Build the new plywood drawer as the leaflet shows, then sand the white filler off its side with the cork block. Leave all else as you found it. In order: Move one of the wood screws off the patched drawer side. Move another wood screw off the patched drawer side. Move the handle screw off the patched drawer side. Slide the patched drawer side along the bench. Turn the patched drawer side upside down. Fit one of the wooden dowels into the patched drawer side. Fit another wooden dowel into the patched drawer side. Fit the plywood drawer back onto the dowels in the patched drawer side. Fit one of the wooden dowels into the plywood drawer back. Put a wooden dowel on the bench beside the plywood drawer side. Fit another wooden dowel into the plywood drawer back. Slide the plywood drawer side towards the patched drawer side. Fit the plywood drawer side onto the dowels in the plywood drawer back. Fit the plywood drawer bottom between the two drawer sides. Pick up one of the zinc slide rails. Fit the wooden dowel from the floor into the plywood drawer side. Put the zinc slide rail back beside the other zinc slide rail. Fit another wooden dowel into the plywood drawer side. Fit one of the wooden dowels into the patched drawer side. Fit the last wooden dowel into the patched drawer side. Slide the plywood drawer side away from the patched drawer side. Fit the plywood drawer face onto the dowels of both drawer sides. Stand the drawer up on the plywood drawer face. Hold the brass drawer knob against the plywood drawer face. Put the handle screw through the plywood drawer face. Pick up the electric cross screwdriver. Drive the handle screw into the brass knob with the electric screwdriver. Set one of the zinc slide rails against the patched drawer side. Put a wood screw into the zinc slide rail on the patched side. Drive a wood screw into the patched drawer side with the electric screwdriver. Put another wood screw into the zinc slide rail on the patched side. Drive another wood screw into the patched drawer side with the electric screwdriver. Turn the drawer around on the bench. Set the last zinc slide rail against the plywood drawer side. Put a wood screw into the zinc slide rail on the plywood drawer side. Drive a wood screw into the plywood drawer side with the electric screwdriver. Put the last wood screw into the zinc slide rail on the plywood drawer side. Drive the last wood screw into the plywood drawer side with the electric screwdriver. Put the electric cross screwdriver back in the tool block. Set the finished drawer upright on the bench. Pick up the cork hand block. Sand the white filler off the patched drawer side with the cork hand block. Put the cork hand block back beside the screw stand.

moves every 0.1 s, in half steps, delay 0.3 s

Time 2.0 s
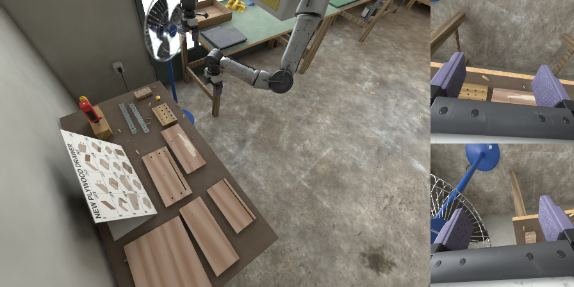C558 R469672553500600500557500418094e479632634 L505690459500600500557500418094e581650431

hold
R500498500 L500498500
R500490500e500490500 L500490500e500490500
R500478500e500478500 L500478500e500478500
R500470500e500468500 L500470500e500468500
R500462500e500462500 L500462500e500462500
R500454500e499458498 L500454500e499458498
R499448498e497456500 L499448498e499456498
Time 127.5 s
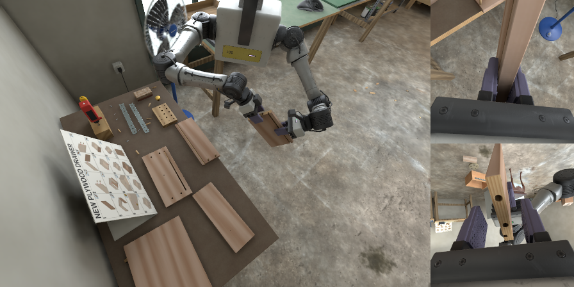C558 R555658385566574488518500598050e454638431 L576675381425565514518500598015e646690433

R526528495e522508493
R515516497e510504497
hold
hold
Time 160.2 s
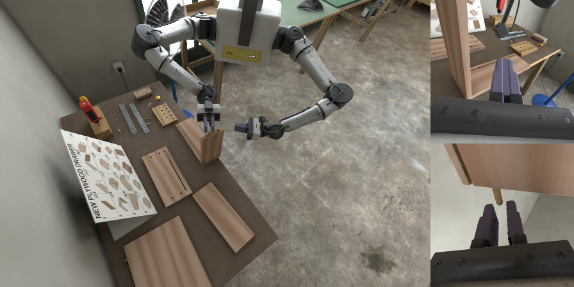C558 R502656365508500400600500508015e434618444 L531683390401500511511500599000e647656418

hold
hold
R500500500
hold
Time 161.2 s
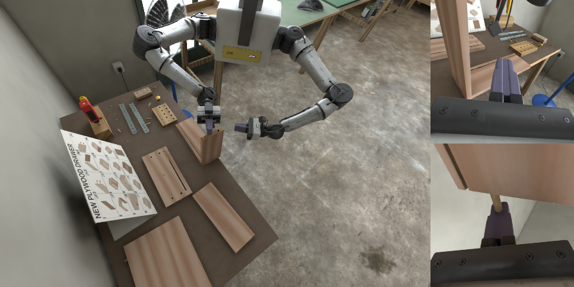C558 R502656362508500400600500508000e435620443 L531683390401500511511500599000e647656418

R500536503e505514494
R500534503e504514495
Re502514496
hold
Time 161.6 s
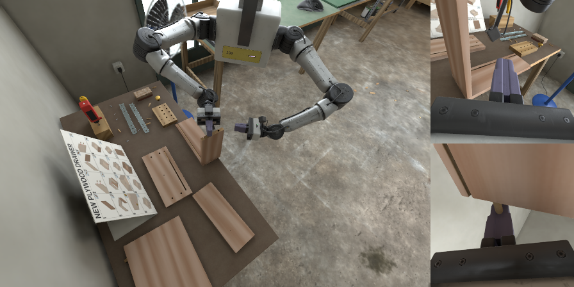C558 R502658362508498400600500508000e435621442 L531683390401500511511500599000e647656418

hold
R499538506
R499546506
R498550507
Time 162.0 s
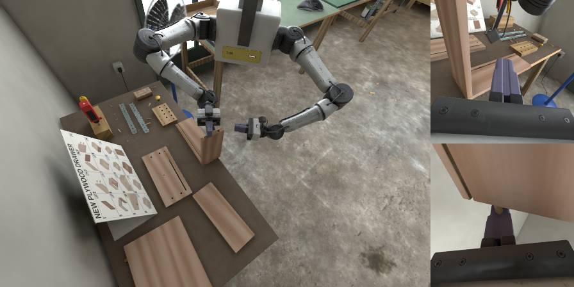C558 R502659361508497400600500508000e435621442 L531683390401500511511500599000e647657418

R499554508
R499552508
R499550508
hold
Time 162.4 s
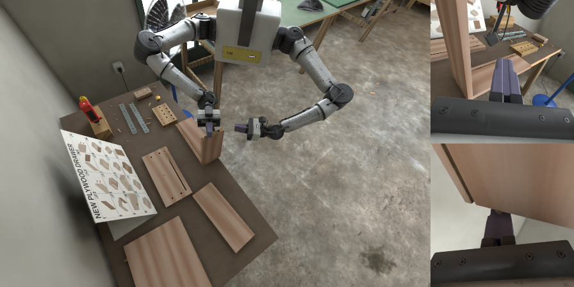C558 R502660361508496400600499508000e435623442 L531683389401500511511500599000e647656418

hold
R497550510
R497552510
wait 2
R499536508
R498522507e504490499
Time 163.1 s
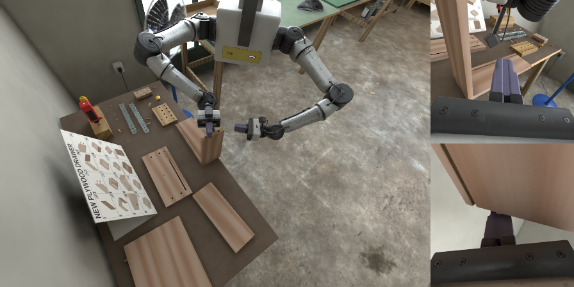C558 R502661361508495400600499508000e435624442 L531683389401500511511500599000e647657418

R499506506e500484503
R501492502e500484503
R502490499
hold
R500500500
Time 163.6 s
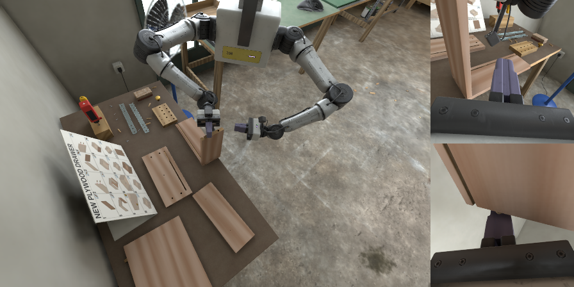C558 R502661362508499400600500508000e435622442 L531683390401500511511500599000e647657418

hold
hold
hold
R499498513
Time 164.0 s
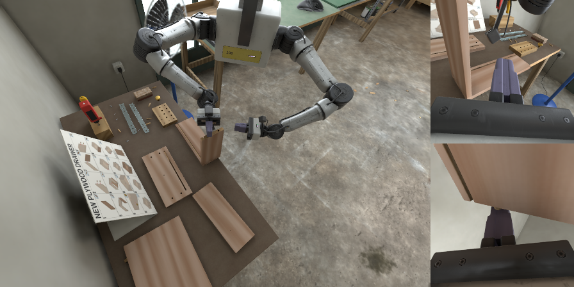C558 R502659362508500400600500508000e435621442 L531683390401500511511500599000e647656418

R496494528501500502514
R480492544507500510500
R465496553513498521500
R443500557522496536500e442462560
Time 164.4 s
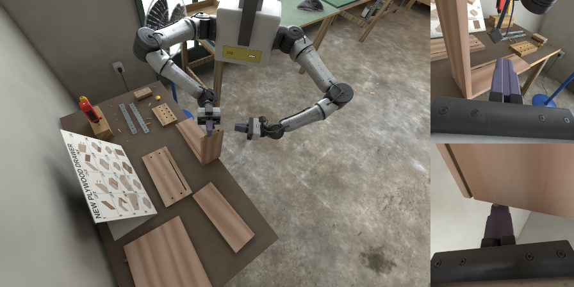C558 R502659364508500400600500508000e435621443 L531683390401500511511500599000e647656418

R423504557529494550500e425472580
R411506558533490555500e420480594
R411508558534484557500e425484600
R411508558536480556500e433490601
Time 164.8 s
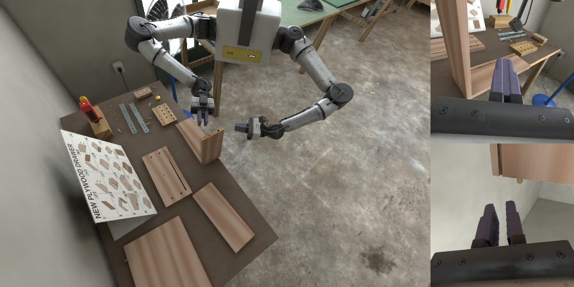C558 R493658375508513401598519510014e426615451 L531683390401500511511500599000e647656418

R413508557535478554500e442494600
R415508557534476550500e452494597
R419514555533474548500e460498591
R425538550534470547500e469516570
